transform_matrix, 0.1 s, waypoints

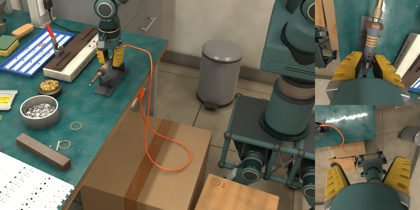R 538 3 240, 0 0 -100, 0 -100 0, 87. L 652 285 80, 0 1 -100, 100 0 0, 19. Camera 196 1219 753, 23 -73 -64, -95 -32 3
right matrix: 1.000 -0.001 0.000 0.538 -0.001 -1.000 0.000 0.003 0.000 0.000 -1.000 0.240; gripper: 0.087
left matrix: 0.001 1.000 -0.001 0.652 1.000 -0.001 0.011 0.285 0.011 -0.001 -1.000 0.080; gripper: 0.019

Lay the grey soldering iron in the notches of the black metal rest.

left matrix: 0.000 1.000 0.003 0.653 1.000 0.000 0.007 0.284 0.007 0.003 -1.000 0.074; gripper: 0.011
